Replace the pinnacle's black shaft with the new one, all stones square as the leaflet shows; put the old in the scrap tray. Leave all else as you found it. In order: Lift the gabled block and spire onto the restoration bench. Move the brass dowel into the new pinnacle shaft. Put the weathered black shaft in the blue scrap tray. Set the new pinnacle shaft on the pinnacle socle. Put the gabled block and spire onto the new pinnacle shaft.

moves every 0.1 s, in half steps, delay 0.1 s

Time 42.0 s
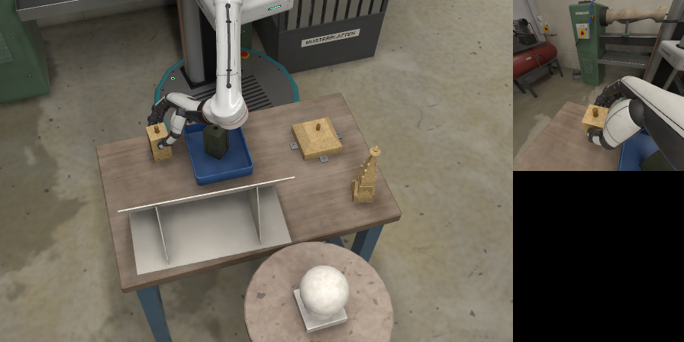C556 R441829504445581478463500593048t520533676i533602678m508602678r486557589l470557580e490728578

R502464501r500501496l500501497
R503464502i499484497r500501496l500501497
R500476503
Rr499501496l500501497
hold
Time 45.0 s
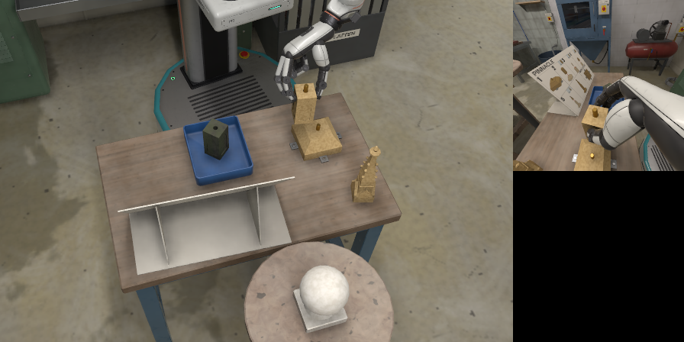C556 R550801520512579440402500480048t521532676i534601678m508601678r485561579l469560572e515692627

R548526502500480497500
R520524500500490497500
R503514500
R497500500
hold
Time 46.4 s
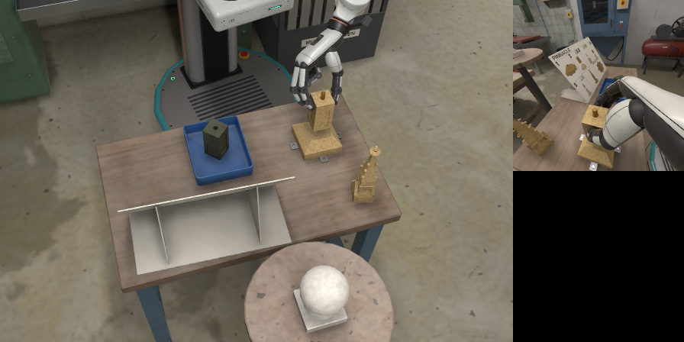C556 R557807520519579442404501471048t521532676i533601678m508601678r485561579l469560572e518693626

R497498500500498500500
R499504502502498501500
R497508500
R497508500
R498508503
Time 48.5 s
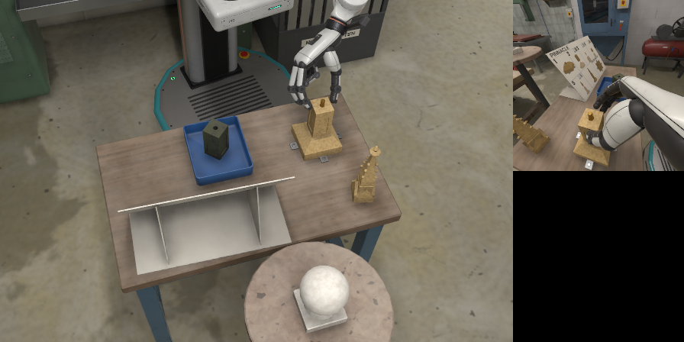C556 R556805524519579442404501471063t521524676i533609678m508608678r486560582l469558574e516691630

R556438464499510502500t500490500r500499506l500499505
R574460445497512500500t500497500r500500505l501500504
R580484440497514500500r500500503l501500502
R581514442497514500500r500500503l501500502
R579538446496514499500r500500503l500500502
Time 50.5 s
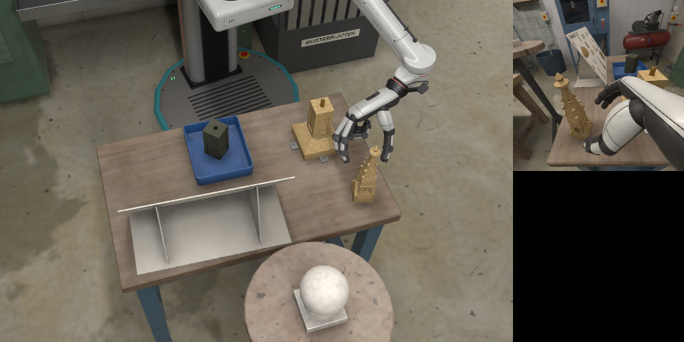C556 R588829487501577436400500498083t521515676i534619678m508618678r486557594l470555584e550746597

R498550459i500499500m500499500
R497552456t500509500i499496500m500496500r500500497l500500498
R500548458498498499500t500501500i500499500m500499500r500500499l501500500
R501536468t500506500i500495500m500496500r500500498l500500498
R498524479t500496500i501500500m500501500r500500502l500500501
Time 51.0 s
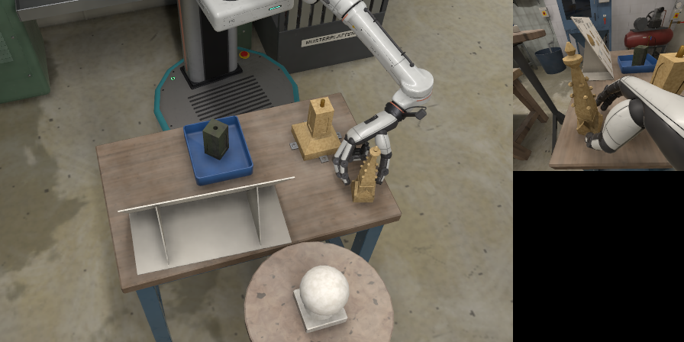C556 R588843476501577437400500498071t521522676i534614678m509614678r486557592l470555583e550771591

R499510487i500501500l500500501
R498502496i500502500
hold
hold
Rt500503500i500497500m500497500
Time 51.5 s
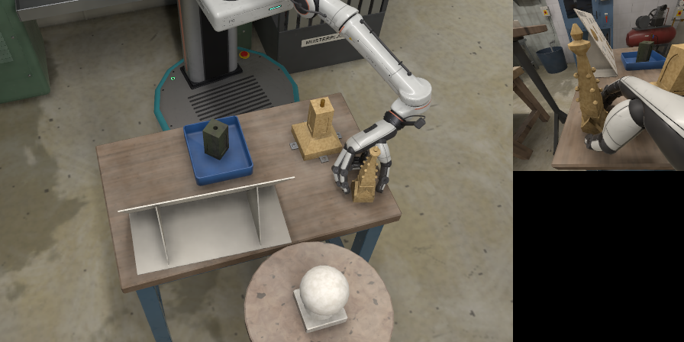C556 R588845473501577436400500498074t521519676i534614678m509615678r486557594l470555584e550776591

Rt500509500i500492500m500492500
Rt500512500i500488500m500488500
Rt500511500i500488500m500488500
Rt500509500i500488500m500488500
Rt500503499i499498499m500498499r500500499
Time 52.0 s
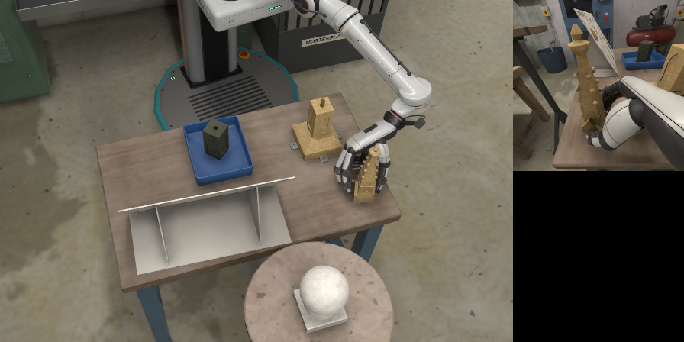C556 R588845473501577436400500498054t521528677i534604678m509604678r486557594l470555584e550775591

Rt501515497i499493498m500494497r500501496l501501497
Rt502528493i498489496m500489495r500500496l501501496
R498496503t503530493i498486497m500487496r500500496
R498484503t503531493i498484497m499485496r500500496l501501496
R499472502r500500496
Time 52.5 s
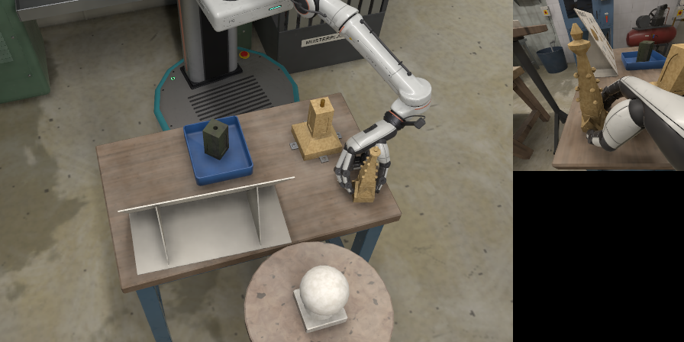C556 R588845473501577436400500498052t521529676i533603678m509603678r486557590l470556580e550774591

R497462500r500501496l500501497
R496464502m500485495r500501496l500501497
R496472502
Rr500501496l500501497
hold
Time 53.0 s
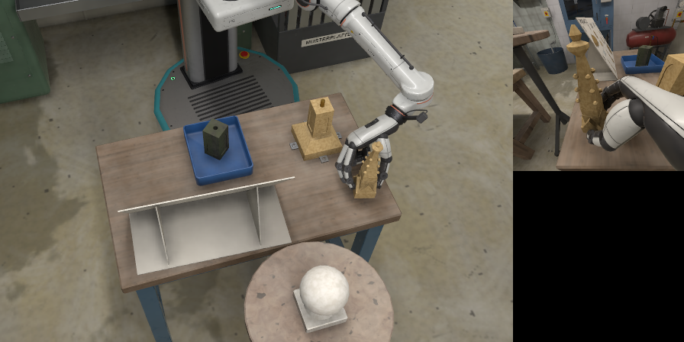C556 R588839473502577436400500498052t520529676i533602678m509603678r486558584l470558575e550769591

Rr499501497l500501497
R498490503
R496476505r499502498
R496458509500498500500
R492434514500494500500
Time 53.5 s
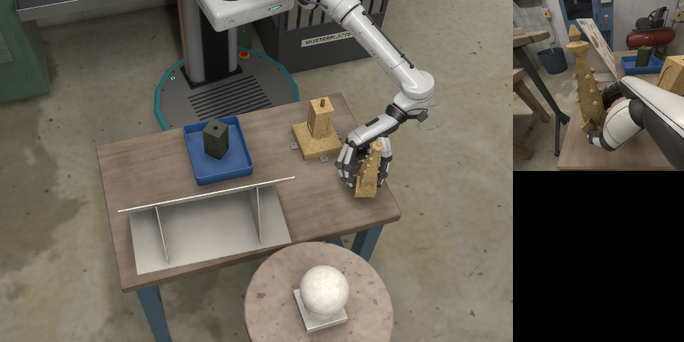C556 R588837474502577436400500498052t520529676i533602678m509603678r486560580l469559572e550763591

R488418521500494500500
R480408528501494498500
R475406534501494498500
R465406541500492500500
R458410548500492500500
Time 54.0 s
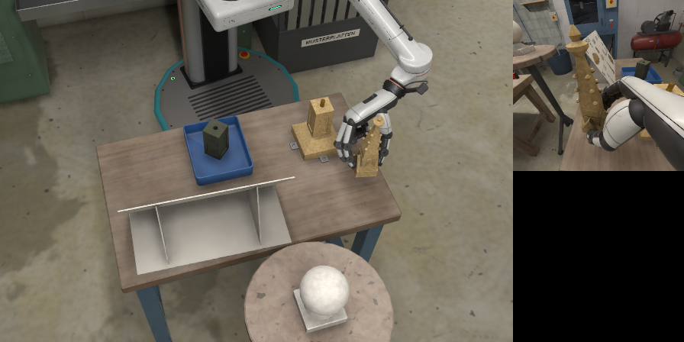C556 R584815480507576436400501490052t520529676i533602678m509603678r485560580l469559572e543729599

R449414554501492498500
R442418560503492500500t505531492r500501499
R439426564502492501500
R437432570500492500500
R440450580500492500500
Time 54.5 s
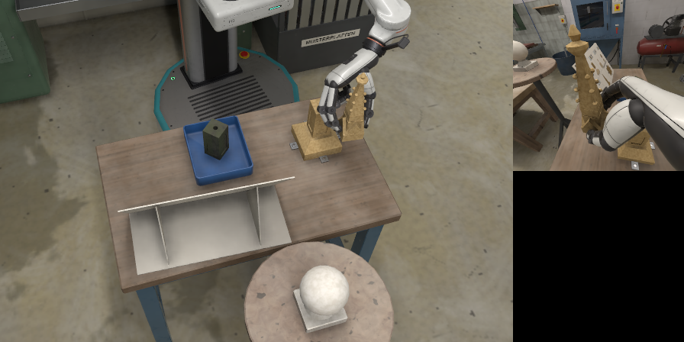C556 R570795497514576437402501480052t521529676i533602678m509603678r486561579l469559572e526701616

R444474588502492501500
R451494585502492501500
R459502577502494501500
R474512553502496501500
R488520523
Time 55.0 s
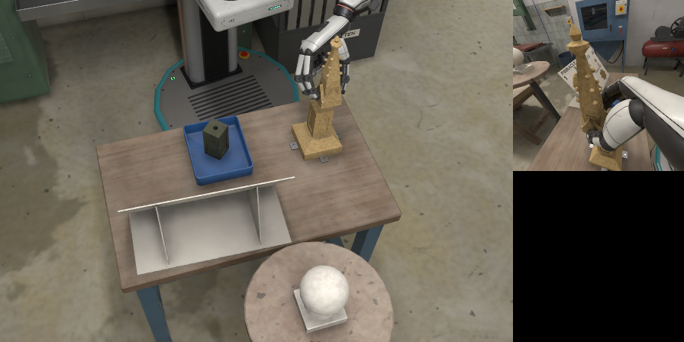C556 R557791518520576438404502472052t521529676i533602678m509603678r486561579l469559572e513690631

R494518508
hold
hold
hold
hold
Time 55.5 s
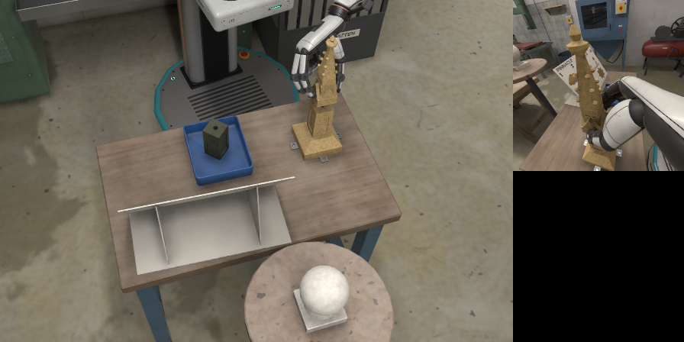C556 R556795520519576438404501472052t521529676i533602678m509603678r486561579l469559572e513690631

R498504503
R498510503
R498510503
R499506502
R499510502
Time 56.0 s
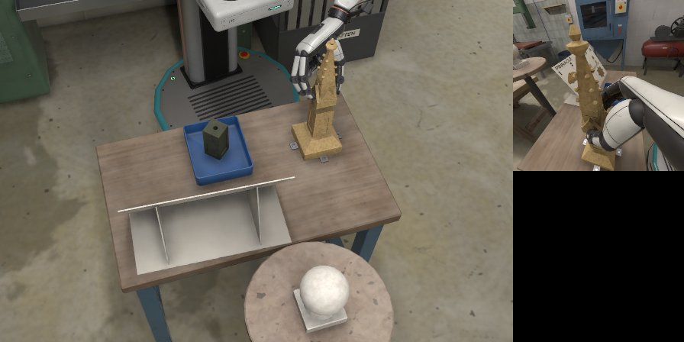C556 R556798520519577439404501472052t521529676i533602678m509603678r486561579l469559572e515691630

R499516502
R498518503
R498518503
R498508503
hold
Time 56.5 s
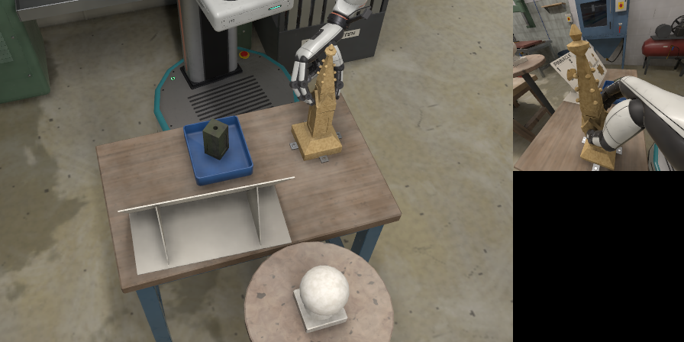C556 R557803520519576438404501472052t521529676i533602678m509603678r486561579l469559572e517692628

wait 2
R497498500t503516497i499492499m499492498
Rt499500500i500499500m500499500
Rt500499500i500501500m500501500
R498496503t500499500i500502500m500502500
R494482515t500499500i500502500m500502500
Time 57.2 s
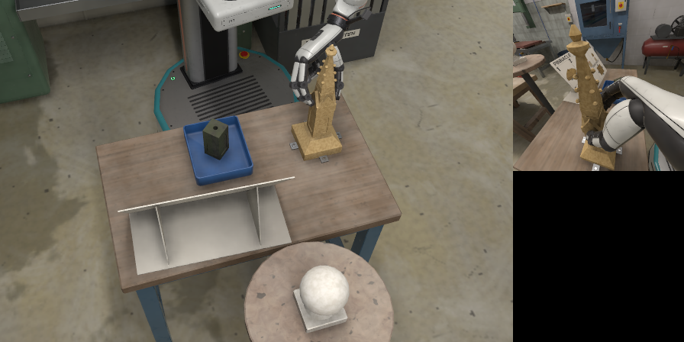C556 R557803520519576438404501472056t521527676i534604678m509604678r486561579l469559572e517692628

R489464529t500498500i500503500m500503500
R484442546t501492500i500508500m500508500r500498505l501498505
R481428558t501488500i500513500m500513500l500498505
R477422562500500500500t501485500i500516500m500516500r500498510l501497508
R480428559t500487500i500514500m500513500r500499507l500499505
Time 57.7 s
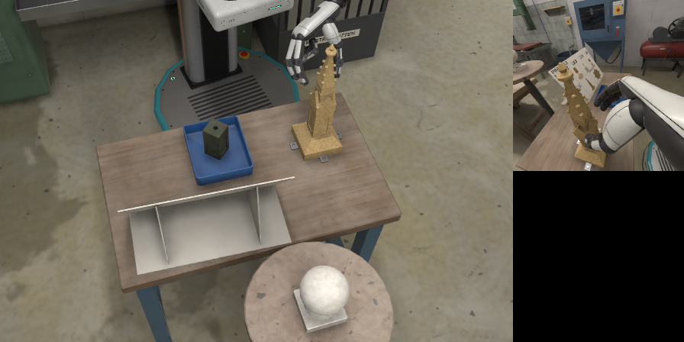C556 R553787533520576438404502472082t521515677i534618678m509618678r486558585l469557578e504685641

R484444546r500500505l500500504
R491460530r500500503l500500502
R492482514r500500503l501500502
Rl501500502
Rr500499502l501500502
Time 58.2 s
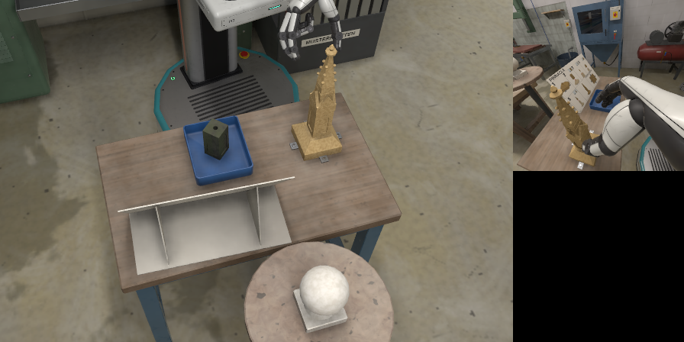C556 R550778541519576438404502472098t521506677i534626678m509626678r486558592l469556583e497684648

R500500500
Rl500499501
hold
hold
hold
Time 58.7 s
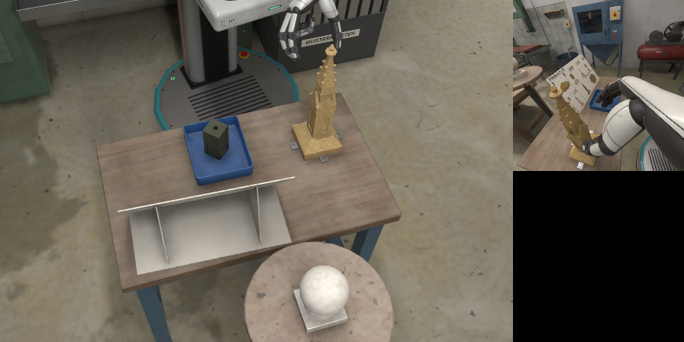C556 R550778541519576438404501472098t521506677i534626678m509626678r486557594l469555584e497684648

Rl501500500
hold
hold
hold
hold
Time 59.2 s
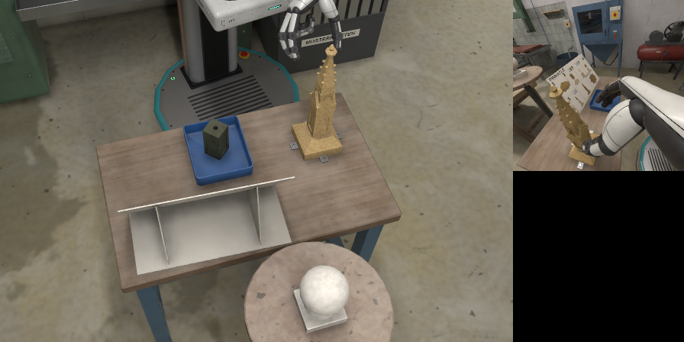C556 R550778541519576438404501472098t521506677i534626678m509626678r486557594l470555584e497684648

done
